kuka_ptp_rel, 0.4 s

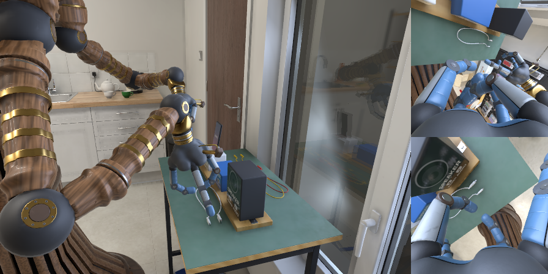R joints 86 47 -108 137 36 -100 -133, 496 -276 932, 25 0 -97, -97 0 -25, 21, tips 0 -20 163, 146 0 157, 0 20 162, -146 0 157. L joints 60 62 -99 129 75 -61 -141, 513 1 1032, 4 -65 -76, 88 -33 34, 0, tips 0 -33 121, 22 0 179, 0 0 159, -22 0 179. Torso joints 431. Base. Camera 325 -982 1369, 25 91 -33, 96 -26 0

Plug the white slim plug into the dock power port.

R: PTP_REL {A1 0.04, A2 0.01, A3 0.08, A4 -0.25, A5 0.13, A6 0.18, A7 -0.19}
R: GRIP(21.1)
L: PTP_REL {A1 -0.28, A2 -0.01, A3 0.08, A4 -0.24, A5 0.01, A6 -0.02, A7 0.05}
L: SET_thumb({thumb_x 0.0, thumb_y -0.4, thumb_z -1.1})
SET_base({forward 9.0, left -9.2, turn_left -0.31})
